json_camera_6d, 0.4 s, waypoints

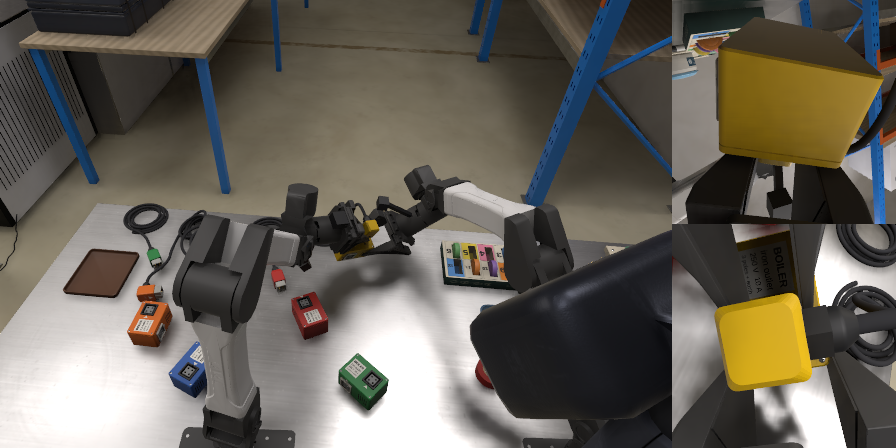R 60 42 1033, -77 48 41, -33 -86 39, 55. L 57 23 997, 86 -9 50, -31 -87 37, 26. Camera 817, 2 -73 -68
{"right": {"position": [0.060, 0.042, 1.033], "rotation": [-0.545, -0.165, -0.822, -0.328, -0.860, 0.391], "gripper": 0.055}, "left": {"position": [0.057, 0.023, 0.997], "rotation": [-0.402, 0.478, 0.781, -0.314, -0.873, 0.374], "gripper": 0.026}}

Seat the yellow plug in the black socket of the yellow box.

{"right": {"position": [0.060, 0.044, 1.033], "rotation": [-0.538, -0.158, -0.828, -0.334, -0.862, 0.382], "gripper": 0.045}, "left": {"position": [0.055, 0.026, 1.000], "rotation": [-0.400, 0.485, 0.778, -0.316, -0.870, 0.379], "gripper": 0.016}}
